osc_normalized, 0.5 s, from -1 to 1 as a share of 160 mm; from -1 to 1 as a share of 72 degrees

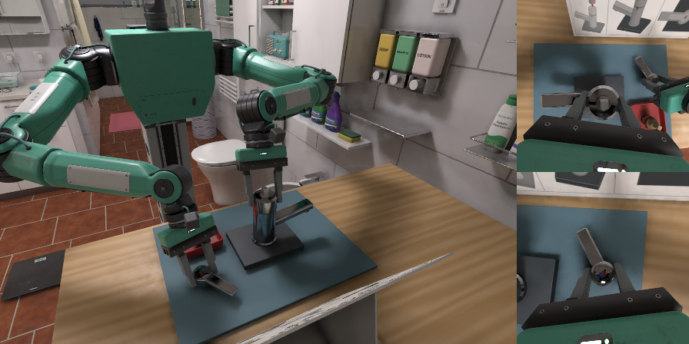R 735 -128 28, 42 8 -90, 19 -98 0, 43. L 700 48 145, 40 -11 -91, -26 -97 0, 56. Base. Camera 1172 -238 531, -76 43 -49, 49 87 1

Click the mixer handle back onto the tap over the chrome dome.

[0.000, 0.000, 0.000, 0.000, 0.000, 0.000, 0.40, -0.002, -0.002, 0.024, 0.000, 0.004, 0.007, -0.35, 0.000, 0.000, 0.000]
